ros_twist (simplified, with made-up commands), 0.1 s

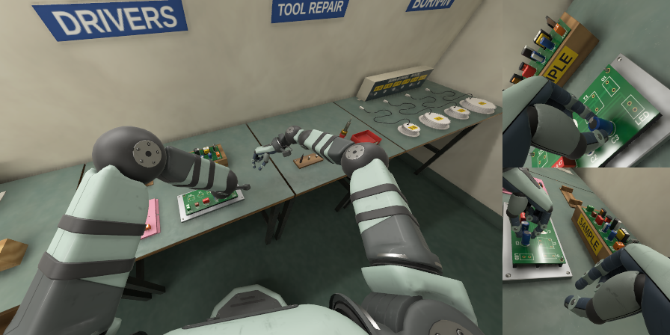R 599 -108 107, -32 30 -90, 48 87 12, 4, tips 13 27 104, 13 51 106, 6 37 62, -9 34 55. L 528 49 51, 0 0 -100, -96 -28 0, 5, tips 13 -26 104, 13 -49 105, 6 -38 53, -9 -36 47. Base. Camera 133 -13 651, 65 -9 -76, -14 -99 0

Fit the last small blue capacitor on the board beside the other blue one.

right_twist: {linear: {x: 0.000, y: 0.000, z: 0.000}, angular: {x: 0.00, y: 0.00, z: 0.00}}
right_gripper: {position: 0.004}
right_thumb: {thumb_x: 0.000, thumb_y: 0.000, thumb_z: 0.000}
right_index: {index_x: 0.000, index_y: 0.000, index_z: 0.000}
right_middle: {middle_x: 0.000, middle_y: 0.000, middle_z: 0.000}
right_ring: {ring_x: 0.000, ring_y: 0.000, ring_z: 0.000}
left_twist: {linear: {x: 0.001, y: 0.001, z: -0.010}, angular: {x: 0.00, y: 0.00, z: 0.00}}
left_gripper: {position: 0.000}
left_thumb: {thumb_x: -0.005, thumb_y: 0.044, thumb_z: 0.015}
left_index: {index_x: -0.008, index_y: -0.045, index_z: 0.020}
left_middle: {middle_x: 0.000, middle_y: 0.000, middle_z: 0.000}
left_ring: {ring_x: 0.000, ring_y: 0.000, ring_z: 0.000}
cmd_vel: {linear: {x: 0.000, y: 0.000}, angular: {z: 0.00}}
